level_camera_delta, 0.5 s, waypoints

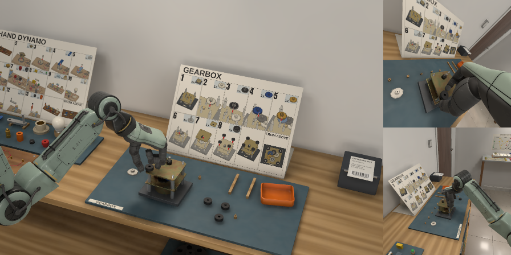R -82 963 1327, 2 100 1, 96 -2 28, 17, tips 19 32 149, 20 81 150, 8 53 85, -13 49 79. Camera 1944, 2 53 85, 100 -4 0

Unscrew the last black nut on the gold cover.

R499500501499583500493t500503500i500495500m500499504r500500500
